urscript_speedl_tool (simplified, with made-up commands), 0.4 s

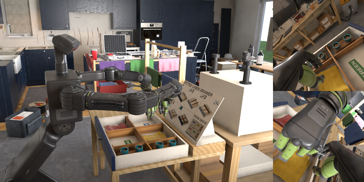R 164 530 1341, 0 100 2, -31 -2 95, 25, tips 15 27 125, 24 67 126, 6 67 125, -10 40 66, -21 39 60. L 72 530 1313, 1 100 -1, -32 2 95, 24, tips 15 -27 124, 24 -66 125, 6 -67 125, -10 -41 66, -21 -39 59. Base. Camera 717, 0 28 96, 100 0 0

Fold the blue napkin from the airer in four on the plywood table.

right: speedl(in_tool([0.000, 0.002, 0.000, 0.00, 0.00, 0.00]), a=5)
right: rq_move(189)
right: set_thumb([0.000, 0.000, 0.000])
right: set_index([0.000, 0.000, 0.000])
right: set_middle([0.000, 0.000, 0.000])
right: set_ring([0.000, 0.000, 0.000])
right: set_little([0.000, 0.000, 0.000])
left: speedl(in_tool([0.000, 0.001, 0.001, 0.01, 0.01, 0.00]), a=5)
left: rq_move(190)
left: set_thumb([0.000, 0.000, 0.000])
left: set_index([0.000, 0.000, 0.000])
left: set_middle([0.000, 0.000, 0.000])
left: set_ring([0.000, 0.000, 0.000])
left: set_little([0.000, 0.000, 0.000])
set_base([0.044, 0.133, 0.000])
